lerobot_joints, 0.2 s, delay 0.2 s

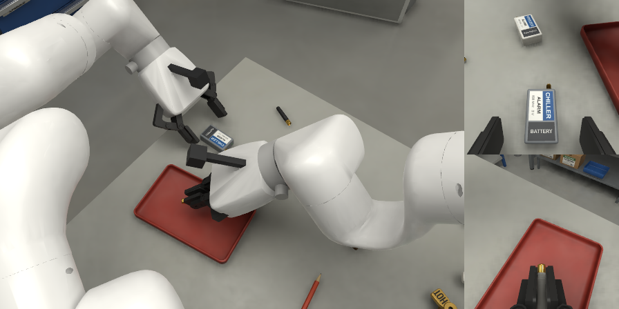R joints 55 43 1 93 92 23 -115, 438 275 910, 3 76 -64, 100 -4 0, 8. L joints -24 66 30 60 8 93 -133, 613 276 880, -48 -59 -65, -78 63 0, 75. Camera 101 216 1559, 54 1 -84, 0 -100 -1
{"right_j1.pos": 54.5, "right_j2.pos": 43.3, "right_j3.pos": 1.4, "right_j4.pos": 92.6, "right_j5.pos": 91.8, "right_j6.pos": 23.2, "right_j7.pos": -114.6, "right_grip.pos": 9, "left_j1.pos": -24.0, "left_j2.pos": 66.1, "left_j3.pos": 30.0, "left_j4.pos": 59.8, "left_j5.pos": 8.2, "left_j6.pos": 93.4, "left_j7.pos": -132.9, "left_grip.pos": 84}

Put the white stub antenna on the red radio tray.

{"right_j1.pos": 55.5, "right_j2.pos": 47.4, "right_j3.pos": 0.6, "right_j4.pos": 89.6, "right_j5.pos": 95.2, "right_j6.pos": 23.4, "right_j7.pos": -117.6, "right_grip.pos": 0, "left_j1.pos": -22.5, "left_j2.pos": 67.7, "left_j3.pos": 30.6, "left_j4.pos": 44.9, "left_j5.pos": 8.3, "left_j6.pos": 105.9, "left_j7.pos": -129.8, "left_grip.pos": 83}
